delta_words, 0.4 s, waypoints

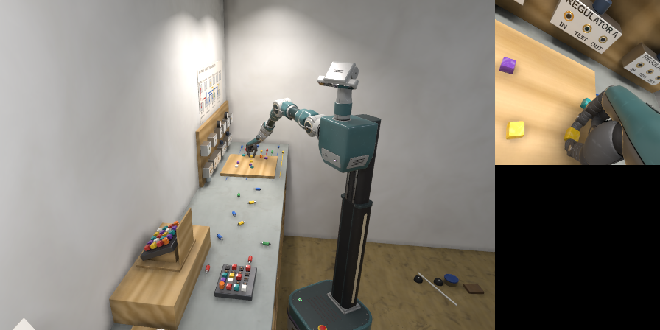R 26 831 2155, 1 100 0, -90 1 44, 4, tips 15 33 124, 16 60 125, 7 44 67, -10 40 59, -21 40 54. Base. Camera 866, 0 39 92, 100 0 0

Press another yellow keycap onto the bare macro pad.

R up 6 ccw 1 close 4t502516495i503483494m500500496r500501498l500501498 B500500500
